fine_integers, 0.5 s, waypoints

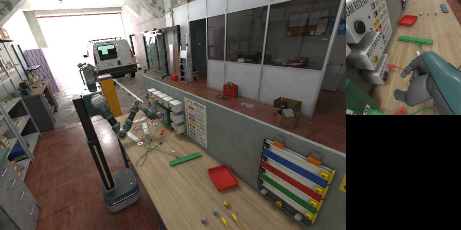R 502 -331 1075, 65 -7 -75, -13 -99 -2, 16, tips 15 25 125, 15 69 126, 7 43 74, -10 40 66, -21 39 60. Base. Camera -5 -1667 1763, 40 81 -44, 86 -49 -11
50238,-33091,107501,29118,-2015,10941,1628,1480,2501,12475,1468,6946,12601,671,4311,7399,-979,4003,6570,-2101,3945,5959,0,0,0

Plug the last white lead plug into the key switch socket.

45976,-45785,103406,25954,-9485,9297,1622,1491,2491,12474,1468,6846,12501,659,4310,7344,-994,4078,6529,-2075,3946,5977,2,23,3
